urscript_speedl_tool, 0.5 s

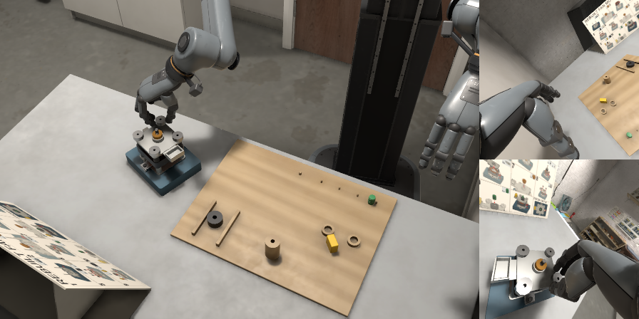R -220 915 890, -1 100 0, -100 -1 -3, 22, tips 17 27 124, 25 64 124, 6 67 125, -14 43 57. L 333 722 626, 0 100 0, 56 0 83, 96, tips 17 13 122, 29 -106 123, 6 -107 125, -18 -107 121. Base. Camera 1038, -3 77 64, 100 3 0

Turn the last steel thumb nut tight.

speedl(in_tool([0.005, 0.014, -0.026, -0.12, 0.04, -0.61]), a=5) # right
rq_move(56) # right
set_thumb([0.000, -0.048, 0.000]) # right
set_index([0.006, 0.051, 0.000]) # right
set_middle([0.000, 0.048, 0.000]) # right
set_ring([0.000, -0.005, 0.016]) # right
speedl(in_tool([0.000, 0.000, 0.000, 0.00, 0.00, 0.00]), a=5) # left
rq_move(0) # left
set_thumb([0.000, 0.000, 0.000]) # left
set_index([0.000, 0.000, 0.000]) # left
set_middle([0.000, 0.000, 0.000]) # left
set_ring([0.000, 0.000, 0.000]) # left
set_base([0.000, 0.000, 0.000])
